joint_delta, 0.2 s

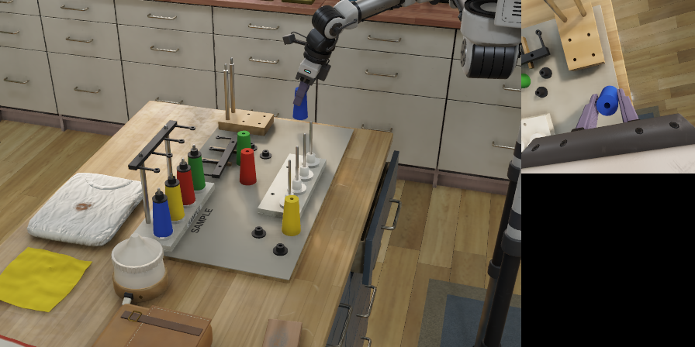R joints 78 100 -97 124 -99 66 48, 694 -114 94, 31 0 -95, 2 -100 0, 32. Torso joints 622. Base. Camera 234 1516 897, 28 -80 -52, -95 -33 -1

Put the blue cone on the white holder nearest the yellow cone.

R507537565497572532483495 B500500500
